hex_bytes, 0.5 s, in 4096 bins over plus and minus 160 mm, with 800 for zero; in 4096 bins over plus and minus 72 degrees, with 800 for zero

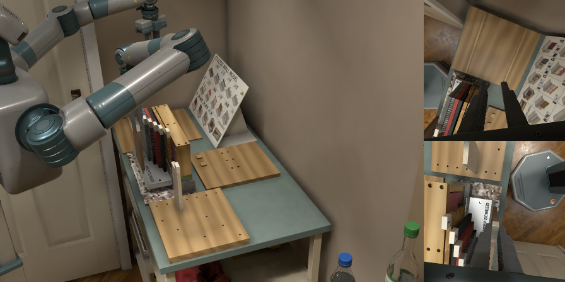R -293 859 1587, 0 100 -1, -95 0 -31, 11. L -266 773 2018, 0 100 0, 68 0 74, 26. Base. Camera 1146, -2 51 86, 100 4 0

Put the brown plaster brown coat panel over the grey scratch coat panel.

2256D8878800800800FF0800800800800800800CBF800800800
